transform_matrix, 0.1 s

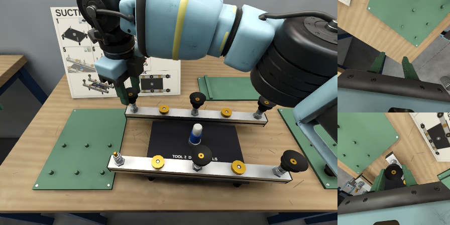R 510 102 991, 0 0 -100, 90 -44 0, 42. L 417 389 1017, 0 0 -100, -93 -37 0, 46. Base. Head 0 50. Camera 199 0 1283, 65 0 -76, 0 -100 0
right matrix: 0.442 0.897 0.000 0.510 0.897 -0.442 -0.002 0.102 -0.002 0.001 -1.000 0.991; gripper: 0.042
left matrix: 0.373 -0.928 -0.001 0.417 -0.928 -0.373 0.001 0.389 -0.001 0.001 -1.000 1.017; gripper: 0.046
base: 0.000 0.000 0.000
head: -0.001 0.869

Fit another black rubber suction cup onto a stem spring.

right matrix: 0.441 0.897 0.001 0.510 0.897 -0.441 -0.001 0.102 0.000 0.001 -1.000 0.982; gripper: 0.032
left matrix: 0.373 -0.928 -0.001 0.418 -0.928 -0.373 0.001 0.389 -0.001 0.000 -1.000 1.017
